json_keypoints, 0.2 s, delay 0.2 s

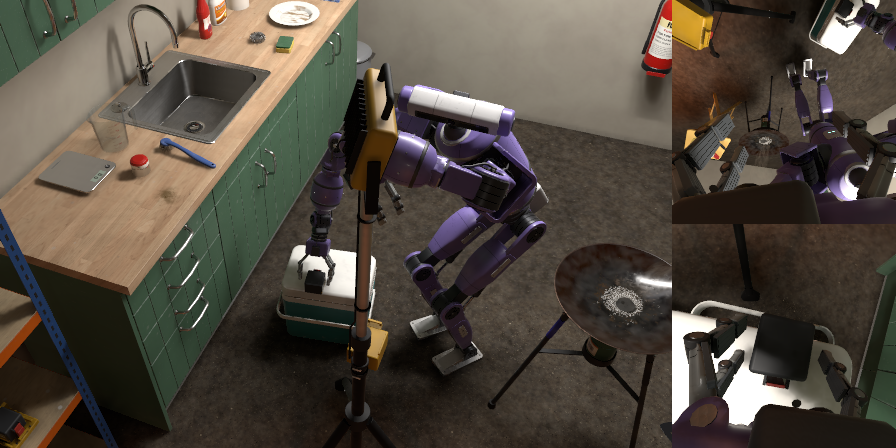R 502 -275 382, 31 45 -84, 82 -57 0, 108. L 493 197 1205, -32 0 -95, 0 -100 0, 128. Camera 1141 1340 2418, -29 -65 -70, -91 41 0
{"right": {"points": [464.4, -328.3, 483.0, 449.3, -238.5, 382.0, 554.5, -311.3, 382.5]}, "left": {"points": [531.4, 197.8, 1319.1, 493.0, 123.5, 1205.7, 492.8, 271.5, 1205.3]}}

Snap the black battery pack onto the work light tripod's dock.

{"right": {"points": [464.4, -327.7, 483.1, 465.3, -249.7, 381.9, 537.6, -299.7, 382.2]}, "left": {"points": [531.3, 197.9, 1319.3, 492.8, 123.5, 1205.9, 492.7, 271.5, 1205.4]}}
